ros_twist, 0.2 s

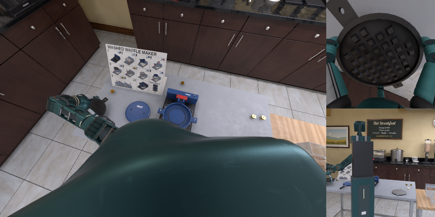R 522 351 53, 0 0 -100, -89 45 0, 148, tips 0 -96 144, 82 47 145, -80 46 146. Base. Camera 90 -17 733, 41 -13 -90, -30 -95 0

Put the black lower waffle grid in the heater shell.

twist: {linear: {x: 0.003, y: 0.000, z: 0.114}, angular: {x: 0.00, y: 0.00, z: 0.00}}
gripper: {position: 0.148}
thumb: {thumb_x: 0.000, thumb_y: 0.000, thumb_z: 0.000}
index: {index_x: 0.000, index_y: 0.000, index_z: 0.000}
middle: {middle_x: 0.000, middle_y: 0.000, middle_z: 0.000}
cmd_vel: {linear: {x: 0.000, y: 0.000}, angular: {z: 0.00}}
